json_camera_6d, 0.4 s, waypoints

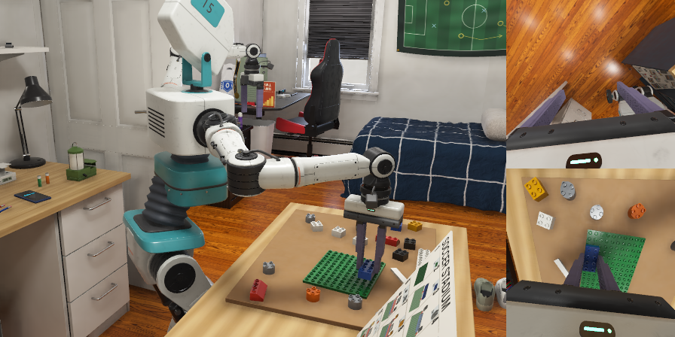R 280 234 1161, -2 96 29, -88 -15 44, 30. L -7 -247 2085, -1 96 28, 47 25 -85, 128. Base. Camera 610, 1 -96 -28
{"right": {"position": [0.280, 0.234, 1.161], "rotation": [-0.467, 0.246, -0.849, -0.884, -0.147, 0.444], "gripper": 0.030}, "left": {"position": [-0.007, -0.247, 2.085], "rotation": [0.884, -0.119, 0.452, 0.467, 0.252, -0.847], "gripper": 0.128}, "base": [0.000, 0.000, 0.000]}

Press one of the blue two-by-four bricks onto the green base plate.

{"right": {"position": [0.280, 0.244, 1.164], "rotation": [-0.467, 0.241, -0.851, -0.884, -0.140, 0.446], "gripper": 0.000}, "left": {"position": [-0.007, -0.247, 2.085], "rotation": [0.884, -0.119, 0.452, 0.467, 0.252, -0.847], "gripper": 0.128}, "base": [0.000, 0.000, 0.000]}
